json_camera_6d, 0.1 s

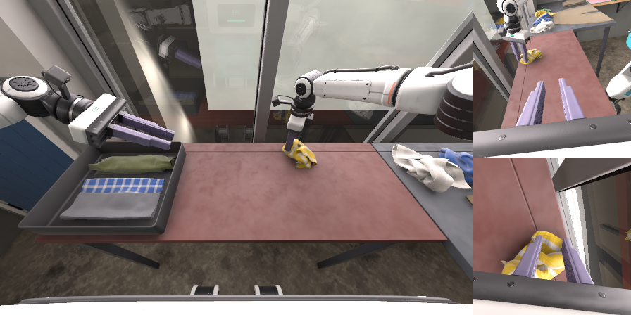R 218 -56 656, 5 58 82, 42 -75 50, 39. L -179 -47 407, 89 29 34, 0 75 -66, 28. Base. Head 0 49. Camera 1282, 0 -66 -75
{"right": {"position": [0.218, -0.056, 0.656], "rotation": [-0.906, -0.315, 0.281, 0.419, -0.755, 0.505], "gripper": 0.039}, "left": {"position": [-0.179, -0.047, 0.407], "rotation": [0.450, -0.588, -0.672, 0.004, 0.754, -0.657], "gripper": 0.028}, "base": [0.000, 0.000, 0.000], "head": [-0.002, 0.851]}

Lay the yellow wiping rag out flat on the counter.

{"right": {"position": [0.219, -0.054, 0.658], "rotation": [-0.906, -0.315, 0.281, 0.419, -0.756, 0.503], "gripper": 0.038}, "left": {"position": [-0.179, -0.047, 0.407], "rotation": [0.450, -0.588, -0.672, 0.004, 0.754, -0.657], "gripper": 0.028}, "base": [0.000, 0.000, 0.000], "head": [-0.002, 0.851]}
